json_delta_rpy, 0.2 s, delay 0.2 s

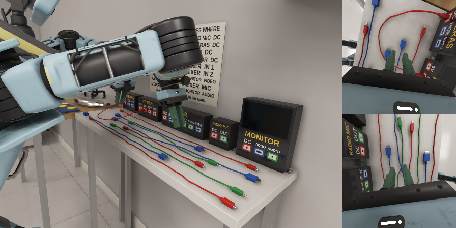R 524 -262 93, 7 -36 -93, -98 -19 0, 21. L 530 183 90, -3 36 -93, 100 9 0, 20. Base. Camera 25 -768 309, 65 72 -25, 75 -66 5

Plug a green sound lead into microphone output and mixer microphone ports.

{"base": {"forward": 0.5, "left": -31.3, "turn_left": 0.2}}
